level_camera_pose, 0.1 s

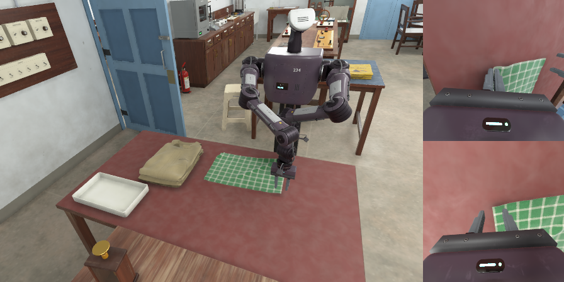R 280 882 901, -3 100 -5, -92 -1 38, 40. L 355 907 1116, -18 88 -43, -34 -47 -82, 2. Base. Camera 932, -4 55 83, 100 7 0
R570721475497600495408499538040 L589727529482588457466453418002 B500500500

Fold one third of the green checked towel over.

R571723476497600495407499537040 L589727529482588457466453418000
